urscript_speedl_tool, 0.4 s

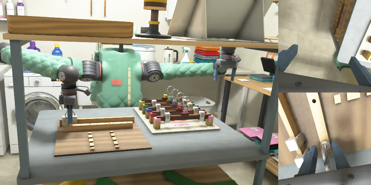R -294 431 1065, 0 100 0, 25 0 -97, 32. L 541 292 1504, 0 100 0, -97 0 -26, 110. Base. Camera 500, 1 26 97, 100 -5 0

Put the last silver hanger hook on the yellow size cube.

speedl(in_tool([0.002, 0.004, 0.001, 0.00, 0.00, -0.02]), a=5) # right
rq_move(248) # right
speedl(in_tool([0.000, 0.000, 0.000, 0.00, 0.00, 0.00]), a=5) # left
rq_move(0) # left
set_base([0.000, 0.000, 0.000])
